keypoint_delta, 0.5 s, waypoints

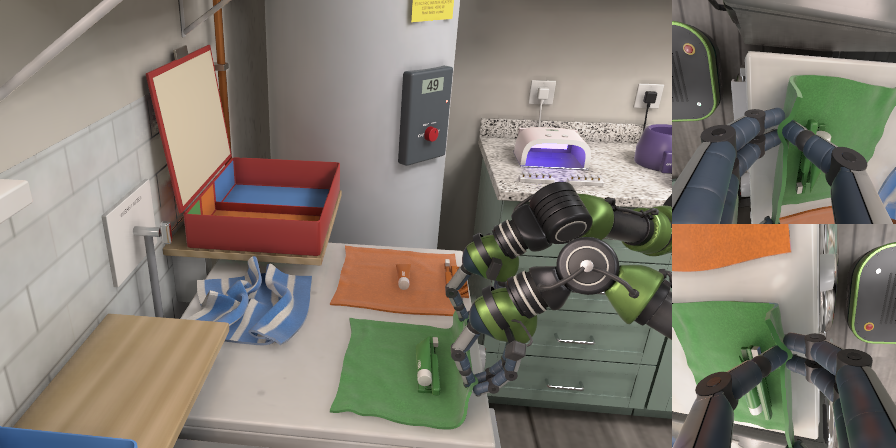R 231 566 849, -24 97 3, 96 24 -13, 0, tips 0 -5 142, 12 8 145, -12 8 145. L 208 565 682, -24 97 3, -96 -24 13, 0, tips 0 6 145, 12 -8 147, -12 -7 148. Base. Camera 628, 0 42 91, 100 -1 0

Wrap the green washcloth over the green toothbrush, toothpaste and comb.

R448485507556512492557503492t500508496i500492497m500491496 L448485507551512492561502490t500485492i500513494m500514493 B500500500
